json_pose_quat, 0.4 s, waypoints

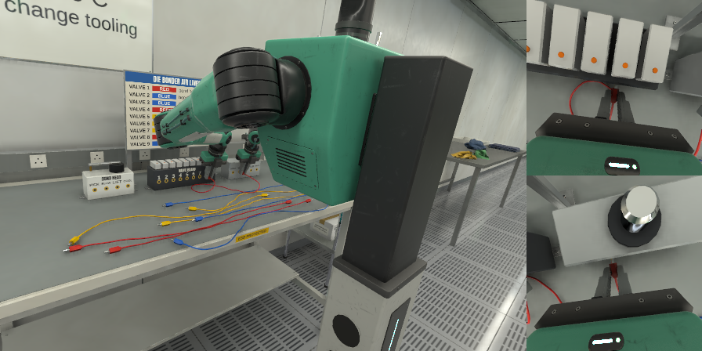R 730 -278 46, 34 -1 -94, -2 -100 0, 13. L 732 -90 47, 34 0 -94, -2 -100 -1, 13. Base. Camera -343 573 457, 70 -65 -29, -65 -75 11
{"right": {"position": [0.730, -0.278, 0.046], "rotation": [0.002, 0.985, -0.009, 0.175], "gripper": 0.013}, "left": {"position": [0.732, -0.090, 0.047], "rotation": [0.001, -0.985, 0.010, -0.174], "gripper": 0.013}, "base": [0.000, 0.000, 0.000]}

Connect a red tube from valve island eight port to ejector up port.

{"right": {"position": [0.748, -0.278, 0.048], "rotation": [0.001, 0.984, -0.001, 0.178], "gripper": 0.000}, "left": {"position": [0.748, -0.091, 0.049], "rotation": [0.002, -0.984, 0.004, -0.180], "gripper": 0.000}}
